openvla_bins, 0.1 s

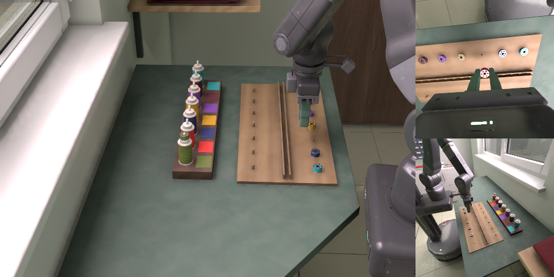R 226 -47 1356, 2 82 57, -7 57 -82, 20. Camera 813, -2 -82 -57

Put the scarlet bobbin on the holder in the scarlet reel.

111 123 122 128 128 128 39
